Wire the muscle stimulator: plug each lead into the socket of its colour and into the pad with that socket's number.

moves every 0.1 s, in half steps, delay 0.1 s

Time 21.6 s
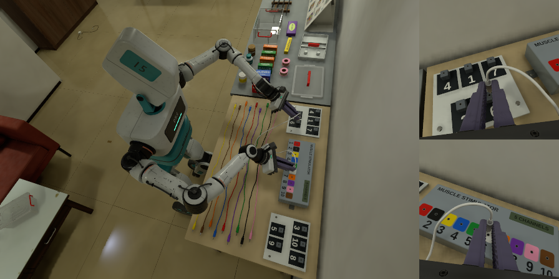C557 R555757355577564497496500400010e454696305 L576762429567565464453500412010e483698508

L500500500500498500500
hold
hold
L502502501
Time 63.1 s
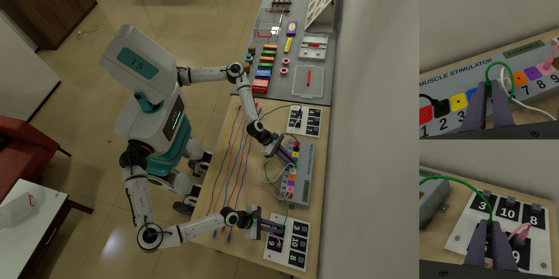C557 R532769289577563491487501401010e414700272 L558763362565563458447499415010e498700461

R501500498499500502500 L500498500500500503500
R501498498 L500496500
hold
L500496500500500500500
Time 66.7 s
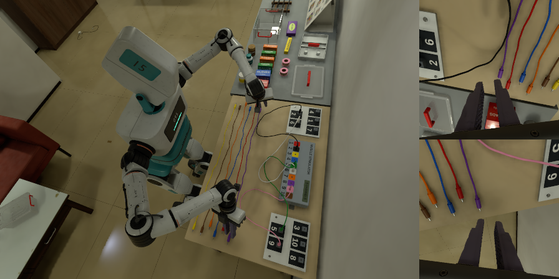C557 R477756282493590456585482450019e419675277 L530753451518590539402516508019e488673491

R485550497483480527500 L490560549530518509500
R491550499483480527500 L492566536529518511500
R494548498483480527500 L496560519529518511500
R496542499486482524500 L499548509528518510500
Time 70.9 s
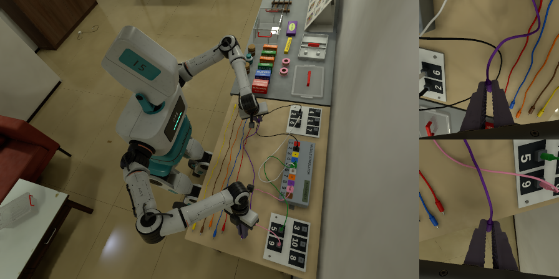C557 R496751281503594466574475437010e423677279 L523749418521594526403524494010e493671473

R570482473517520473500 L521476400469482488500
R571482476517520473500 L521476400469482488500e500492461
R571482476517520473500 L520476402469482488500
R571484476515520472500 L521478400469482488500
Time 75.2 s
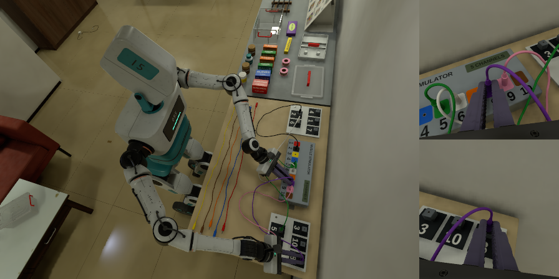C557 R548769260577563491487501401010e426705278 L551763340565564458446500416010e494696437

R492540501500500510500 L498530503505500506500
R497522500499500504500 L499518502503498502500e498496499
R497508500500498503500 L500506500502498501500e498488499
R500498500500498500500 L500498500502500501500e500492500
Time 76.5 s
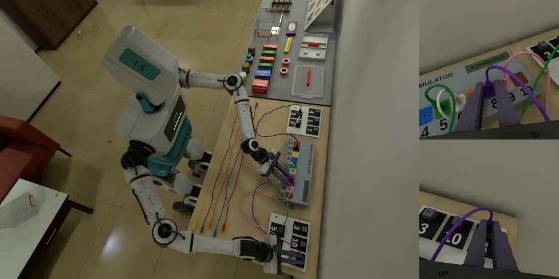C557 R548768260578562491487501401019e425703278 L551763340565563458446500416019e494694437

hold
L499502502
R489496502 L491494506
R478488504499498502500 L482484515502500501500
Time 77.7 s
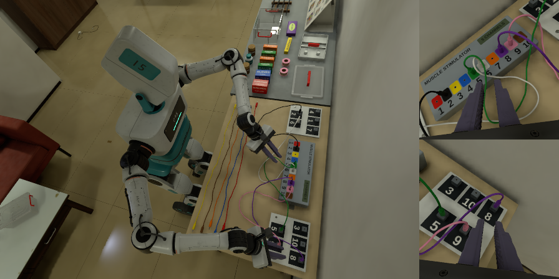C557 R525753266556583491515479403019e413690272 L537748369547584473427520435019e495673460

R443474526484480530500e498468503 L483486601530518514500
R442478527485480528500 L486490603531518512500
R440480529483480527500 L487494606532518513500
R440486529482480529500 L487494606532518513500
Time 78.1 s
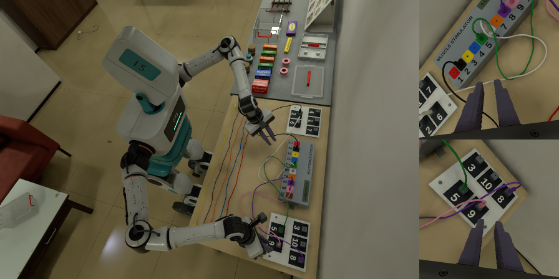C557 R514748271541590488532473409019e412685272 L534745388538591484418525449019e493669469

R440490529482480529500 L488496604531518512500
R439492531483480527500 L490500605531518512500
R439496531485480528500 L490502605531518512500
R439498531485480528500 L488504604532518510500
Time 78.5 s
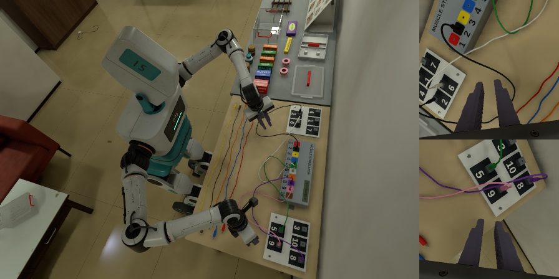C557 R501746277525595480552470420019e411681273 L531745411529596501410527467019e490667480

R439504531483480527500e509480509 L489506602532518510500e486492534
R439508531483480527500 L489508602531518512500e484492533
R439512531482480529500 L489512602531518512500
R442518530482480529500 L487518601531518512500
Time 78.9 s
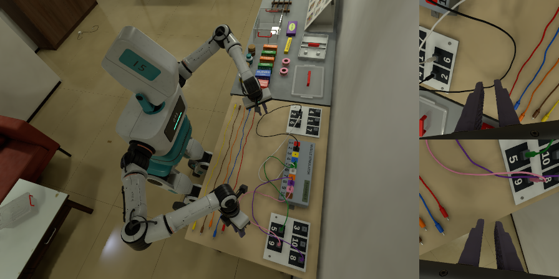C557 R487747284509595470569472433019e412678274 L528746434522596519404525486019e487666488

R443526529483482527500 L487522601529518511500
R444534527485482528500 L487528598529518511500
R451542524485480528500 L489538595532518510500
R461550521483480527500 L491550586532518510500e503534520
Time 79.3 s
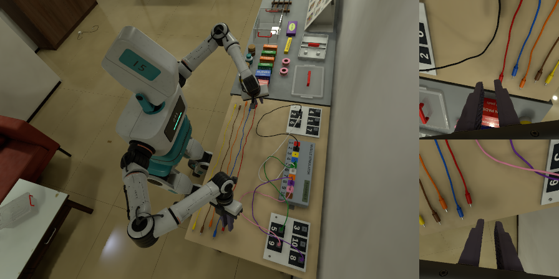C557 R475753290495590458583481448019e417677276 L525752456519591537402518505019e484669496

R470558515483480527500 L492562570529518511500
R478560511483480527500 L494570554529518511500e520542489
R487556505483480527500 L498562530531520512500e528544471
R493546503484482526500 L498546513528518510500e530538457
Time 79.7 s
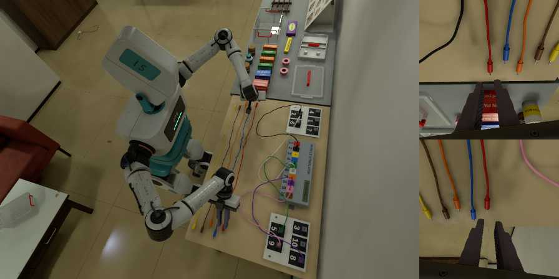C557 R469765293484582444593493463019e428680281 L524765470518582554403506522019e486677497

R499526502490490515500 L499524502517510504500
L500508500506504502500
R500500500
R500500500
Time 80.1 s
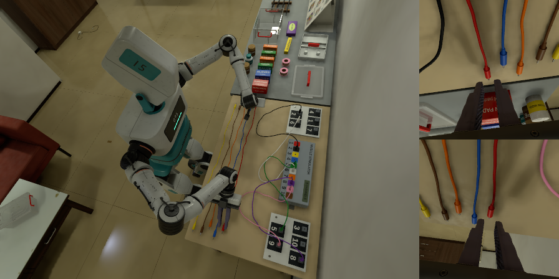C557 R468770293481576438595500470019e436684286 L524770471519576562404500529019e491682491

R502502501 L500502500
R502514501503498500500 L501512498
R504528501 L502526497
R503532500502498501500 L502530497
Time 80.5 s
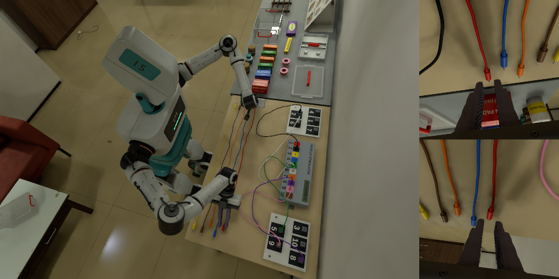C557 R469772294481577439595500470019e436684286 L524772471519577561404500529019e491682491

R502528501 L501528498
R500520500 L500520500
R500516500 L500514500
L500508500
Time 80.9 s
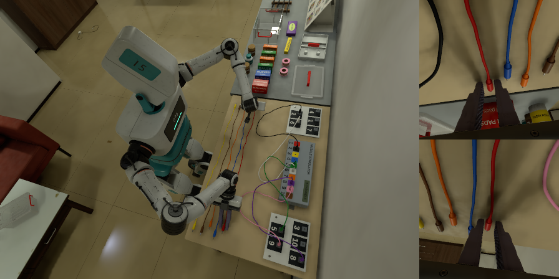C557 R469777293481577439596500471019e438688287 L524777470519577562404500529019e492686489

hold
hold
R500504500500500500481 L500504500500502500480
hold
hold
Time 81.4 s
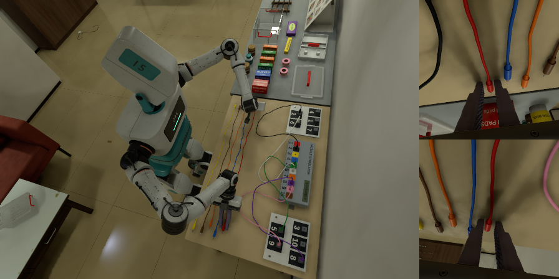C557 R469777293481577439596500471019e438688287 L524777470519576562404500530019e492686489

hold
hold
hold
R498494503 L498494499
R495476507 L494476498
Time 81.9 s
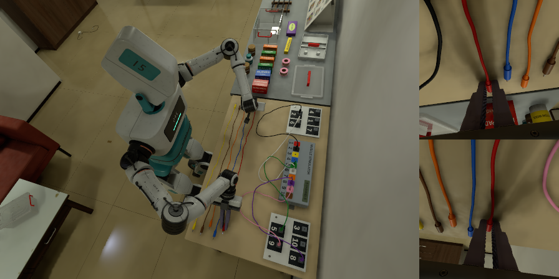C557 R469777294481577439596500471010e438688287 L524777470519576562405500530010e492685489

R485460511e487472494 L480460501
R466456517e482470490 L462456505
R455458519e479474488 L451458510
R452462523 L449460510500498500500
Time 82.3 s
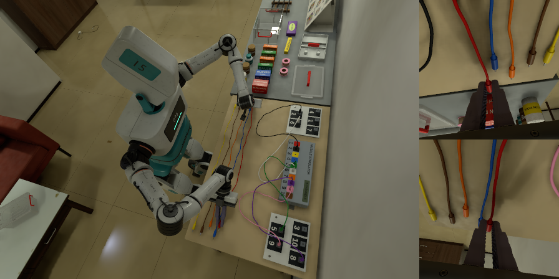C557 R463768297482577439596500471010e434682285 L517768471520577561405501530010e489681494

R473464528505506496500 L470462498493494500500
R512464535512514486500 L509462477481486496500
R545466547516518477500 L542464461471482492500
R566468563517520475500 L559468458468482490500
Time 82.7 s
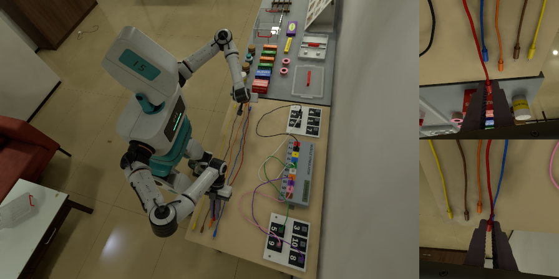C557 R462761303484582445593495465010e432679284 L515761468518582554403506523010e486678498

R573468573518520474500 L565472460468482490500
R576470576518518474500 L567476464468482490500e493490507
R576472576518518474500e526484528 L567478464468482490500
R575474577518518474500e529484532 L569478465468482490500
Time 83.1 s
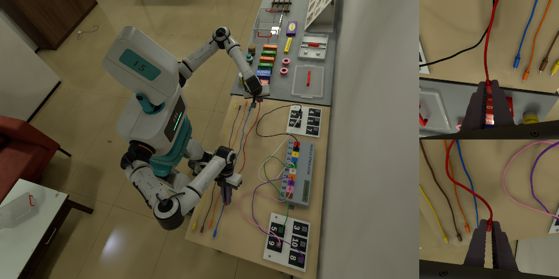C557 R480754321495591460584482448010e439675291 L531754459518593533402517504010e484676500

R574474576518518474500 L567480467468482490500
R575476575518518474500 L567482467466482489500
R575478575518518474500 L569482468468482487500
R575478575518518474500 L568482470469482488500
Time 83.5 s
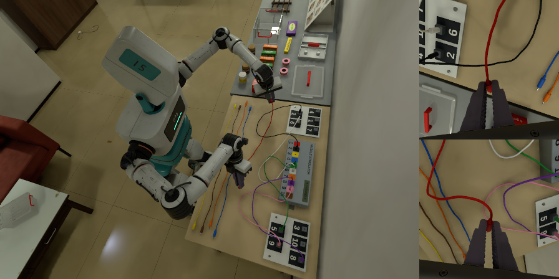C557 R494749336506596471573476436010e443674296 L544750452521597515403523488010e484677501

R576478573518518471500 L568482470468482490500
R576478573518518471500 L568484470468482490500
R574480572518520474500 L568484470468480490500
R575482570518520474500 L567486471468480490500
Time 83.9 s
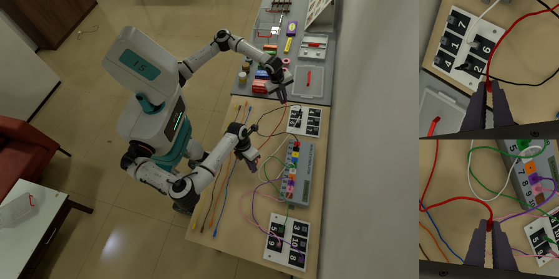C557 R513743354524596483555472421010e451674306 L561746445528596493409524466010e486680499

R577482569518518474500e523498541 L567486471469482488500
R578482567518518474500 L567486471468482487500
R579482565517518473500 L567486471466482489500
R582484565518518471500 L567488474468482490500
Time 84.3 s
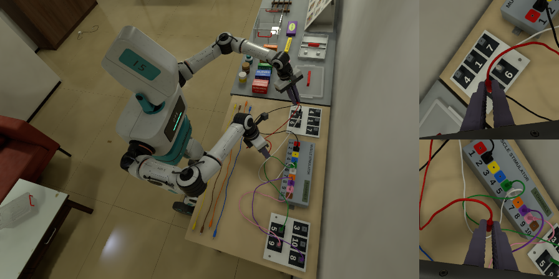C557 R529740369540591491537475411010e456674316 L576743439537589475417520448010e488684497

R584486561520518472500 L567490474468480490500
R585488557518518474500 L567490474469480488500
R587488554517518473500 L567492474469482488500
R590490549518518471500 L566496476468482490500
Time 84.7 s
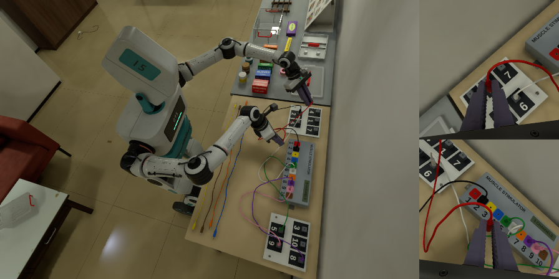C557 R548737382556583496520482404010e461678328 L591741433548579461427512433010e491689493

R595496542518518471500 L565504477466480489500
R598502535517518473500 L562518478466480489500
R582526523517520473500 L546538486475486490500
R553564515518520471500 L522558493
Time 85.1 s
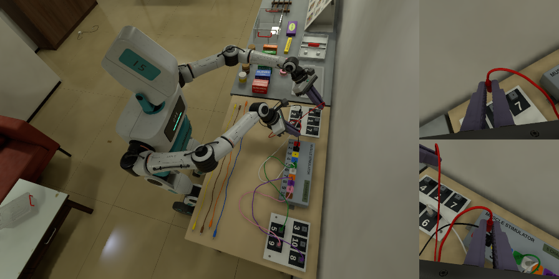C557 R566737390569573498505492400010e464683339 L602744429558566452436501423010e493695489

R519580511513514478500 L500566497498498499500
R494574508 L486564502
R484556506 L483554507e490514518
R483542503500500500500 L484540506
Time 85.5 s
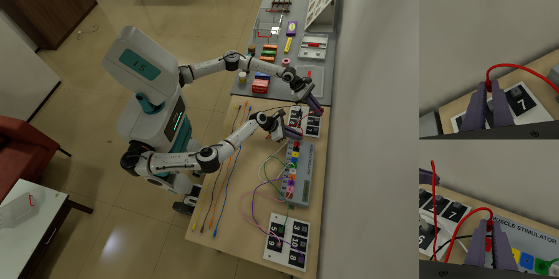C557 R568753393577564497497500400010e465695342 L602759429560564452438500422010e492704489

R490528498 L489524502
R497514498e499500502 L494510501
R500504500
L500500500
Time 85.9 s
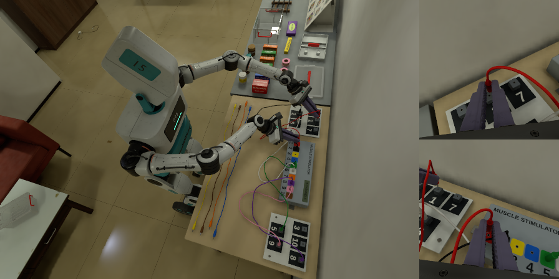C557 R567757393577564497496500400010e465696341 L600762429560564452438500422010e492704491

hold
hold
L500500500
R501502498 L502502501
R501508496503502500500 L503506502
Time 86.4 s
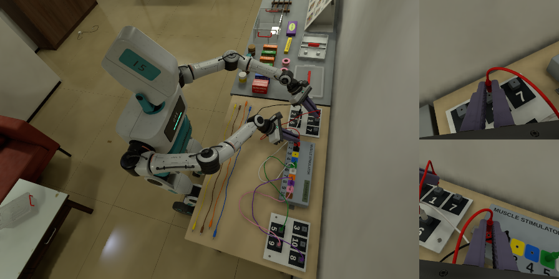C557 R567757393577564497496500400010e465695342 L600762429560564452437500422010e492704490

R499514494 L505512503501500498500
R499514494 L503512502
R500514497 L500512503
R500516500 L499514502
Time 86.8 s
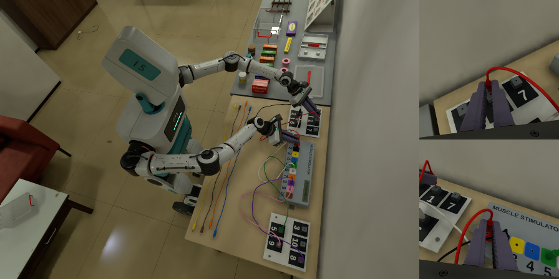C557 R567759392577563497496501400010e465697341 L601764430560564452437501422010e492706490

R500520500502500501500 L500518500
R498524499502500504500 L500522500500500503500
R498530499501500506500 L497532500504500505500
R498534496500500507500 L496544502505500506500
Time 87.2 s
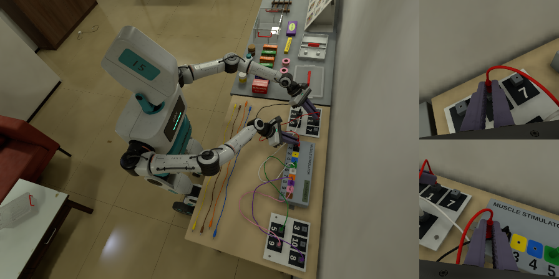C557 R567762392577564498496502400010e465699341 L601767430560564452438501422010e492708489

R496540495499500509500 L493556503506500509500
R496542495 L492556504508502510500
R496540495500502510500 L491558506509502511500
R496542495
